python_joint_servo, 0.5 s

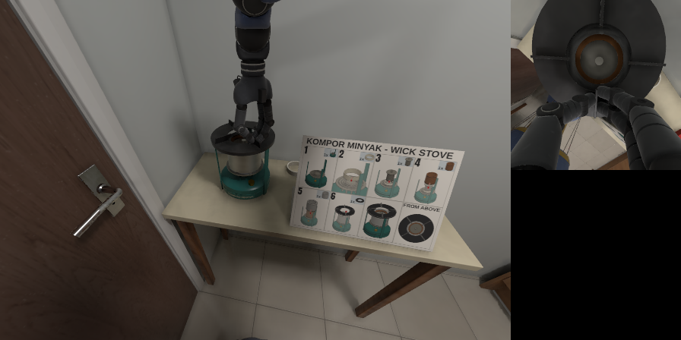R joints 144 9 -122 110 -51 43 -121, 628 82 251, 0 0 -100, 67 -75 -1, 0, tips 0 -10 176, 15 10 178, -15 10 177. Torso joints 510. Base. Head 8 40. Camera 139 9 535, 76 10 -65, 13 -99 0
arm.servo_j([2.516, 0.158, -2.132, 1.917, -0.882, 0.753, -2.112])
arm.gripper.move(0.000)
arm.move_thumb(0.000, -0.010, 0.176)
arm.move_index(0.015, 0.010, 0.178)
arm.move_middle(-0.015, 0.010, 0.177)
torso.move(0.510)
base.move(0.000, 0.000, 0.000)
head.move(0.134, 0.700)

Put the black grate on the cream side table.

arm.servo_j([2.596, 0.192, -2.119, 1.927, -0.900, 0.837, -2.137])
arm.move_thumb(0.000, 0.016, 0.161)
arm.move_index(0.015, -0.013, 0.167)
arm.move_middle(-0.015, -0.010, 0.168)
